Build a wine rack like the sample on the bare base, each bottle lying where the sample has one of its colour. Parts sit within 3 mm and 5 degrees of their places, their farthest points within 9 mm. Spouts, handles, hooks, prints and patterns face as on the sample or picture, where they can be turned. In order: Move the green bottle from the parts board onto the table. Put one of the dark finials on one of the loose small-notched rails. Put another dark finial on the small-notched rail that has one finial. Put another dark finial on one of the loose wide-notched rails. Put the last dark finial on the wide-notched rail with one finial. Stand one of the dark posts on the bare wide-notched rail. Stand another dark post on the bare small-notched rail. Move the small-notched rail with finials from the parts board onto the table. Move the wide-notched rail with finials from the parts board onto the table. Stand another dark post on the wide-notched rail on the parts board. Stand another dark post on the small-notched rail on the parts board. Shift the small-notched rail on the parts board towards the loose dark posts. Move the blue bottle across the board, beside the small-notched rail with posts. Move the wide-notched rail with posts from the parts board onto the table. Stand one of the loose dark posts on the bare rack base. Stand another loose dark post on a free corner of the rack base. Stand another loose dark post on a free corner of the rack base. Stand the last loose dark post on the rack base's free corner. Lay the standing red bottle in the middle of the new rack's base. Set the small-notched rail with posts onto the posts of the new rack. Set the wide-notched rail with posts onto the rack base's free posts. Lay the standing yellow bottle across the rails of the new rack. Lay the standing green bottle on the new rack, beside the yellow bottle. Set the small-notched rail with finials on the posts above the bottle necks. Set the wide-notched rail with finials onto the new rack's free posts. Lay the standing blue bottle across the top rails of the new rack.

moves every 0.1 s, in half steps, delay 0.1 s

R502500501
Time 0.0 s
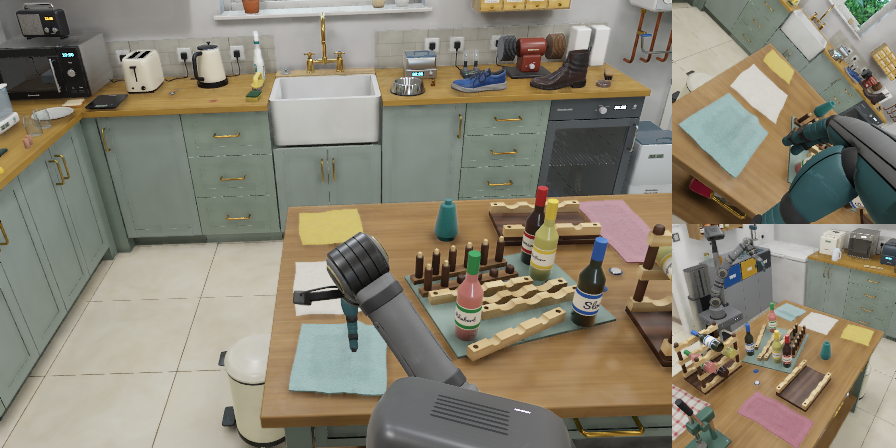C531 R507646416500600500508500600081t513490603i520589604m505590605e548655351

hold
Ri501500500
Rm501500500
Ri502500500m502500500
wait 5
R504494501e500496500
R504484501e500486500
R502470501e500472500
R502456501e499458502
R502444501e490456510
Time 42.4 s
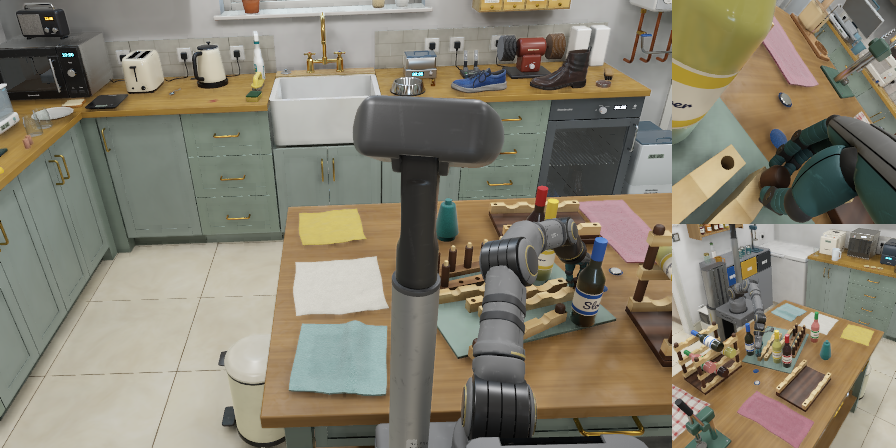C531 R646714530502600501589498545016t513526604i520554605m506555605e577647455

R500516500502500501500t502526489i498486496m499486494
R500522500t503527488m499485493
R500526500i498486495
R498528499i498486495
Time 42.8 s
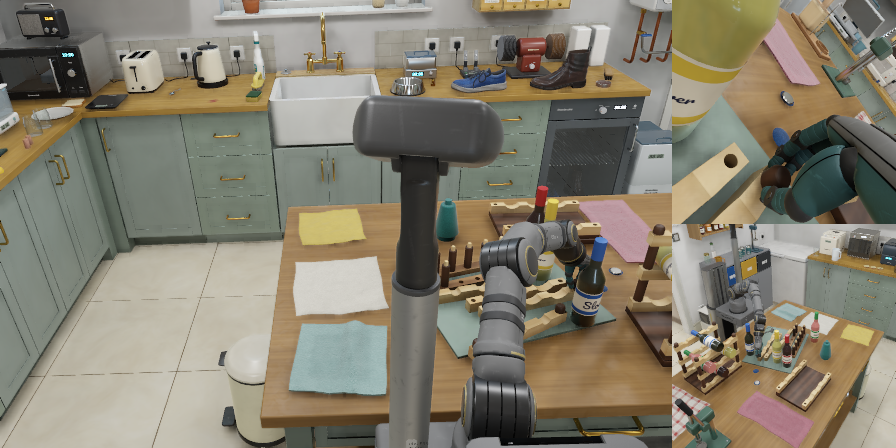C531 R646716530502600502589498545015t512527604i520554605m505554605e577647455

R498530499500500500500
R500530500
hold
hold
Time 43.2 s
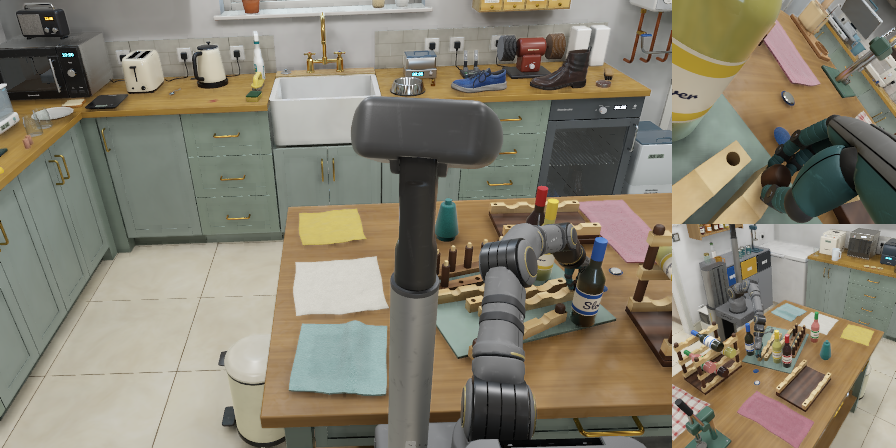C531 R646717530502600503589497545014t513527603i521554605m504554605e577648456

R500518500t502520492i498489496m500489496
R500506500t501507498i499496499m500496499
R500504500t500499500i500501500m500501500
R500500500t500499500i500501500m500501500
R500480500t500499500i500502500m500502500
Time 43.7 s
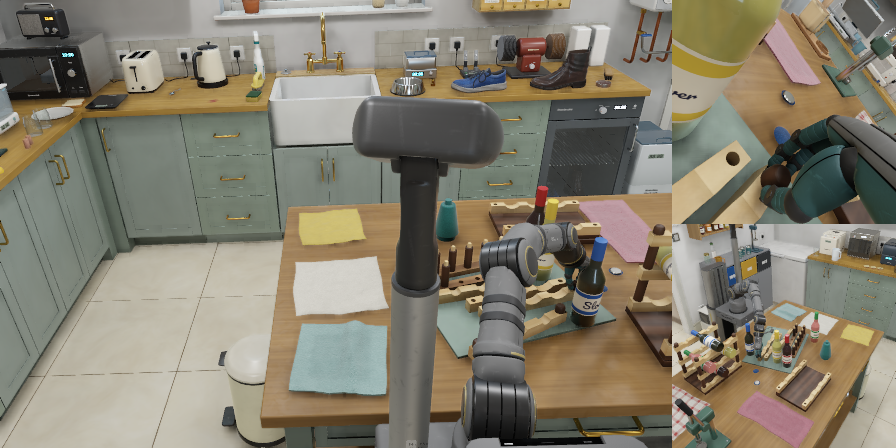C531 R646717530502600502589498545017t513526603i521555605m504556605e577647455

R496454502500498500500i500501500m500500499
R479430505500492500500t500497500i500503500m500503500
R456422510500486500500t500491500i499506500m500508500
R425436514500476500500t500492501m501506501
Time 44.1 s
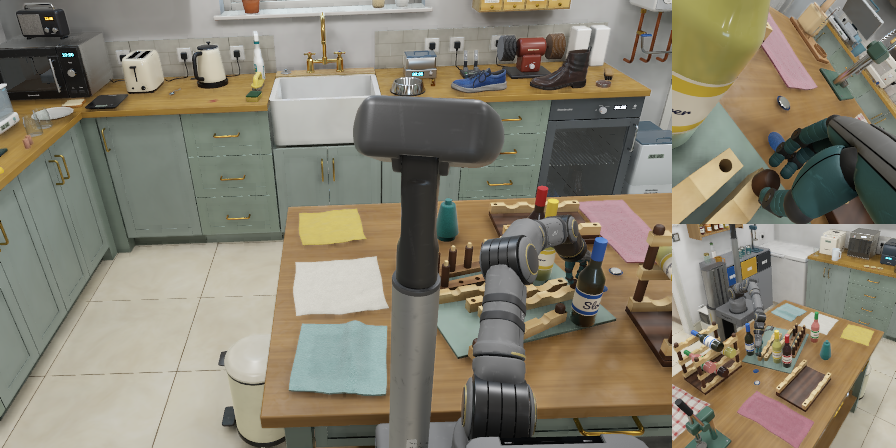C531 R645711530501600502589498546020t513524603i521557605m504557605e577644454

R403454518499468502500m501503500
R387466522497462500500
R383472524497462500500
R385476528497460500500
